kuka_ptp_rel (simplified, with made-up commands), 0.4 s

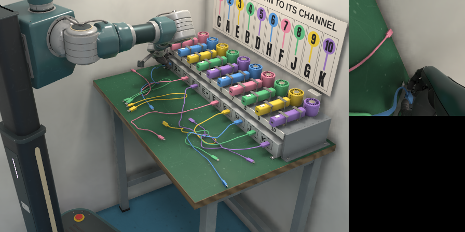R joints 88 17 -122 80 -149 26 -148, 663 42 30, 54 -20 -82, 35 94 0, 12, tips 17 28 107, 17 66 108, 7 43 74, -10 40 66, -21 39 59. Torso joints 698. Base. Camera -626 -1095 892, 64 54 -55, 65 -76 0

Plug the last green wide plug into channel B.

PTP_REL {A1 4.31, A2 3.17, A3 1.92, A4 10.81, A5 2.23, A6 8.77, A7 3.42}
GRIP(11.0)
